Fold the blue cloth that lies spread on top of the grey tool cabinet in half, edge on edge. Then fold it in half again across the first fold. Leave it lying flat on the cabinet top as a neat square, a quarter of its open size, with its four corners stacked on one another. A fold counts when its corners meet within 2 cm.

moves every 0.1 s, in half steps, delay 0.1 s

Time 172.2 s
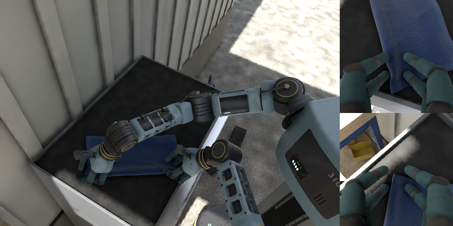C551 R452691337448585487469495595025t519480631i519521631m481523631r481479631e540661389 L518691346439578516520495598018t519517630i519483630m481483630r481518630e568644262

R502508499t500511496i500483494m500482494r500518494 L500502496t500505502i500494502m500493502r500506502
Rt500512496i500481493m500480493r500520493 Li500484507m500488505r500512505
Rt500515494i500477489m500475489r500523489 Lt500506504i500492505m500496503r500505503
Rt500520489i500472481m500469481r500530480 Lt500493498i500510497m500513496r500490497
Rt500496503i500505504m500502503r500499502 Lt500498500i500503500m500504499r500499501
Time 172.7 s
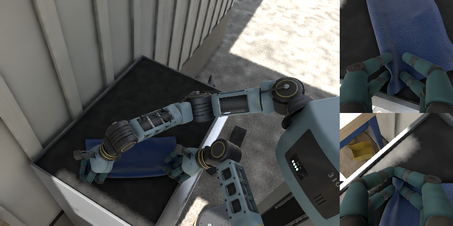C551 R452692337448585487469495595000t519492627i519502625m481510627r481492627e540661389 L518691346439578516520496598009t519514630i519489629m481487630r481512629e568643263

Rt500504499i500494498m500489496r500512495 L502502499t500490496i500515494m500516493r500484494
Rt500497502i500505503m500502502r500500501 Lt500503502i500495503m500497502r500504502
Rt500506498i500492497m500489496r500512495 Lt500496499i500506498m500509497r500493497
Rt500499502i500503504m500506503r500495502 Lt500500502i500498503m500496502r500504502
Rt500500503 Lt500498501r500504502
